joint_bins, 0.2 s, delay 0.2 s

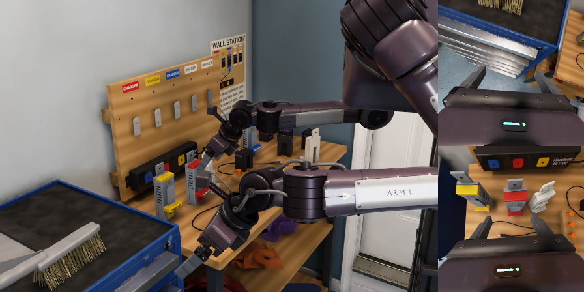R joints -3 13 -20 98 16 -60 19, 535 -207 167, 56 -11 -82, -19 -98 1, 85. L joints -42 3 22 129 -31 -43 22, 364 303 218, 65 -1 -76, 0 -100 1, 110. Torso joints 945. Base. Camera 68 941 719, 33 -87 -37, -94 -34 -3

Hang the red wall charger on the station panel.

127 130 127 127 132 136 129 197 128 128 128 128 128 128 128 255 128 128 128 128
